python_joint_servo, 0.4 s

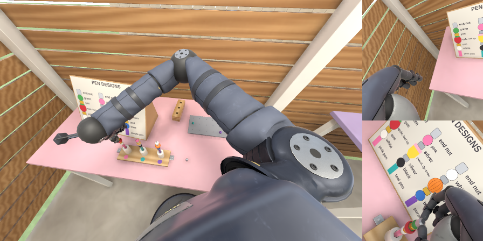R joints 94 8 -106 103 56 -89 117, 498 36 158, 0 1 -100, 96 -29 0, 2, tips 17 35 106, 19 57 108, 7 45 63, -10 42 56, -22 42 51. L joints 103 76 -61 116 88 -98 38, 445 354 442, 0 0 -100, -100 0 0, 96, tips 15 12 123, 21 -106 124, 4 -106 125, -13 -107 122, -28 -104 102. Torso joints 720. Base. Head -34 52. Camera 113 -42 625, 51 -35 -79, -56 -83 0
right.servo_j([1.640, 0.132, -1.848, 1.800, 0.983, -1.561, 2.038])
right.gripper.move(0.002)
right.move_thumb(0.017, 0.035, 0.106)
right.move_index(0.019, 0.057, 0.108)
right.move_middle(0.007, 0.045, 0.063)
right.move_ring(-0.010, 0.042, 0.056)
right.move_little(-0.022, 0.042, 0.051)
left.servo_j([1.797, 1.330, -1.060, 2.019, 1.527, -1.705, 0.661])
left.gripper.move(0.096)
left.move_thumb(0.015, 0.012, 0.123)
left.move_index(0.021, -0.106, 0.124)
left.move_middle(0.004, -0.106, 0.125)
left.move_ring(-0.013, -0.107, 0.122)
left.move_little(-0.028, -0.104, 0.102)
torso.move(0.720)
base.move(0.000, 0.000, 0.000)
head.move(-0.595, 0.904)

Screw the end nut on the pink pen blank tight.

right.servo_j([1.594, 0.034, -1.805, 1.670, 1.076, -1.763, 2.270])
right.gripper.move(0.000)
right.move_thumb(0.019, 0.044, 0.101)
right.move_index(0.020, 0.049, 0.103)
right.move_ring(-0.011, 0.042, 0.057)
left.servo_j([1.794, 1.333, -1.061, 2.022, 1.526, -1.701, 0.663])
torso.move(0.722)
